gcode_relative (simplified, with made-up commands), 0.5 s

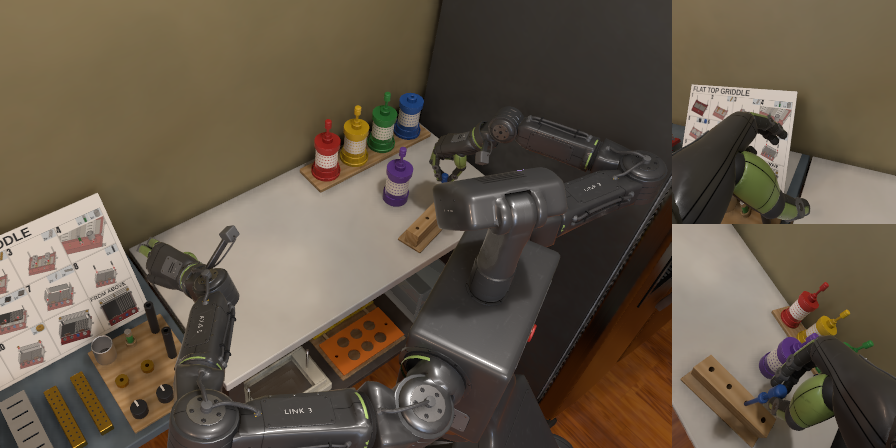R 247 -486 1008, 1 0 -100, 100 6 1, 9, tips 15 29 124, 24 53 126, 6 53 125, -10 42 56, -22 42 51. L 606 93 1085, 39 -52 -76, -92 -25 -30, 80, tips 15 1 124, 23 -95 125, 6 -94 125, -10 -40 66, -22 -39 60. Base. Camera -28 694 2148, 28 -60 -75, -88 -48 5

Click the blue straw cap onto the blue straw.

T1 G91 G1 X0.0 Y2.3 Z-0.7 A0.0 B0.0 C0.0 S0.0
T1 M100 (middle) 0.2 1.1 -0.1
T1 M100 (ring) 0.5 1.5 -0.6
T2 G91 G1 X0.0 Y0.0 Z0.0 A0.0 B0.0 C0.0 S80.6
